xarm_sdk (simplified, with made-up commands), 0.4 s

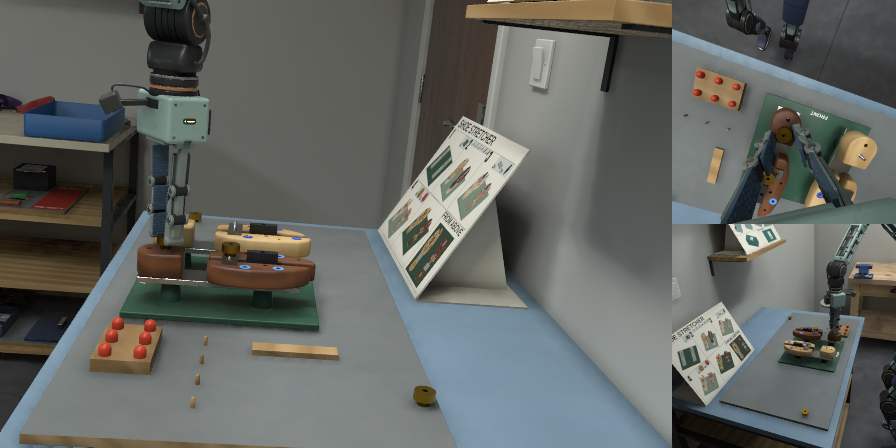R 415 209 932, 0 -1 -100, -57 82 0, 32. Base. Camera 546 -853 1229, 9 96 -25, 99 -7 10
arm.set_servo_cartesian([415.4, 209.2, 931.7, -179.7, -0.2, -145.5])
arm.set_gripper_position(198)
base.move(0.0, 0.0, 0.0)

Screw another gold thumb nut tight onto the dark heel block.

arm.set_servo_cartesian([415.0, 209.1, 931.2, -180.1, -0.1, -140.1])
arm.set_gripper_position(81)
base.move(0.0, 0.1, 0.0)
